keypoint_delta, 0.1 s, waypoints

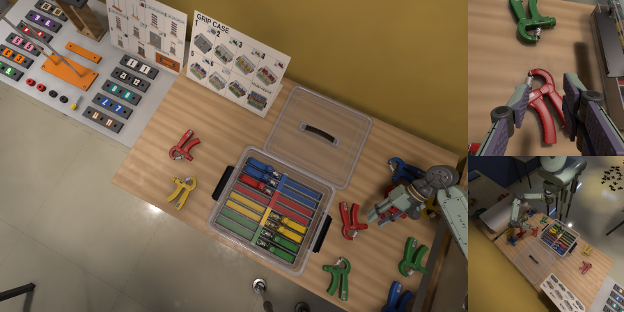R 508 939 6, -45 74 -50, -85 -19 49, 36. Base. Camera 1090, 0 97 24, 100 0 0

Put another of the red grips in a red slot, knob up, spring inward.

R529510489460483500479492527 B500500500
